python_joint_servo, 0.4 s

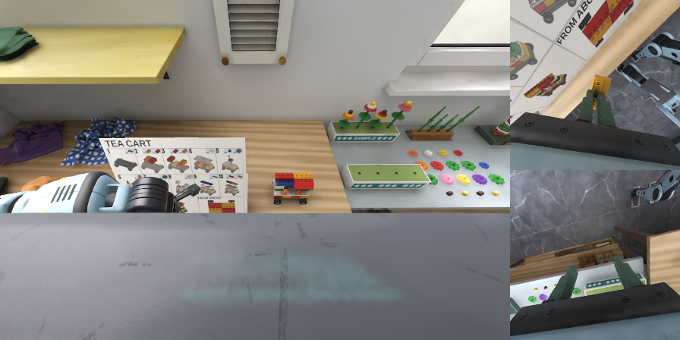R joints 108 118 -94 117 -92 91 -1, 202 -596 243, 0 0 -100, 1 100 0, 66. L joints 66 58 -88 137 -125 85 21, 261 224 82, 0 0 -100, -86 -51 0, 9. Torso joints 494. Base. Head 0 57. Camera 114 1 625, 55 0 -84, 0 -100 0
right.servo_j([1.879, 2.057, -1.633, 2.037, -1.603, 1.596, -0.013])
right.gripper.move(0.066)
left.servo_j([1.149, 1.018, -1.528, 2.395, -2.181, 1.478, 0.359])
left.gripper.move(0.009)
torso.move(0.494)
base.move(0.000, 0.000, 0.000)
head.move(0.001, 0.994)

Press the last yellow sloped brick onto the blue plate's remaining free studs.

right.servo_j([1.879, 2.055, -1.634, 2.035, -1.603, 1.596, -0.015])
left.servo_j([1.167, 0.941, -1.521, 2.392, -2.164, 1.529, 0.371])
left.gripper.move(0.000)
head.move(0.002, 0.992)
